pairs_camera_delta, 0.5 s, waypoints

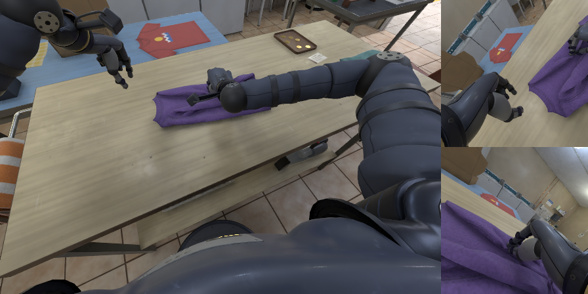R -31 -209 603, -17 6 98, -18 -98 3, 0, tips 15 39 125, 24 47 125, 7 51 126, -10 43 56, -22 42 51. L -263 -193 462, 0 53 85, -2 85 -53, 18, tips 15 -24 125, 15 -70 126, 7 -44 75, -10 -40 66, -22 -39 60. Base. Head -15 58. Camera 1292, 0 -53 -85

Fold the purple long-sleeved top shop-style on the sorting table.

R: position x=+0 y=+3 z=+2 rotation rx=+0.2 ry=+0.0 rz=+0.0 thumb thumb_x=+6 thumb_y=+38 thumb_z=-21 index index_x=-7 index_y=-15 index_z=-8 middle middle_x=-3 middle_y=-19 middle_z=-12 ring ring_x=+0 ring_y=+0 ring_z=+0 little little_x=+0 little_y=+0 little_z=+0 | L: position x=+0 y=+0 z=+0 grip=+1 thumb thumb_x=+0 thumb_y=+0 thumb_z=+0 index index_x=+0 index_y=+0 index_z=+0 middle middle_x=+0 middle_y=+0 middle_z=+0 ring ring_x=+0 ring_y=+0 ring_z=+0 little little_x=+0 little_y=+0 little_z=+0 | base forward=+0 left=+0 turn_left=+0.0
